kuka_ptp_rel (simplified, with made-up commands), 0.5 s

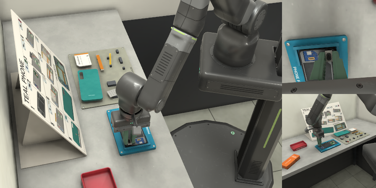R joints -59 55 87 0 38 125, 376 405 29, 0 0 -100, 91 41 0, 12. Torso joints 507. Camera 285 1229 1060, 6 -71 -71, -99 -14 6

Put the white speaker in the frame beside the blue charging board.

PTP_REL {A1 0.04, A2 0.71, A3 -0.06, A4 0.00, A5 -0.58, A6 -0.54}
GRIP(9.3)
